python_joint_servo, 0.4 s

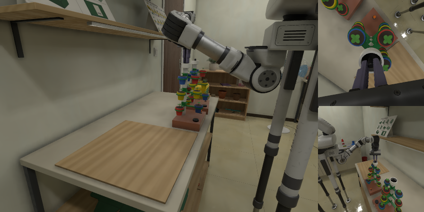R joints -19 117 73 100 60 101 32, 594 -278 376, 0 0 -100, -87 50 0, 12. Torso joints 642. Base. Camera 329 758 434, 37 -88 -30, -92 -39 1
arm.servo_j([-0.335, 2.042, 1.267, 1.741, 1.045, 1.754, 0.559])
arm.gripper.move(0.012)
torso.move(0.642)
base.move(0.000, 0.000, 0.000)

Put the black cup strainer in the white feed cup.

arm.gripper.move(0.038)
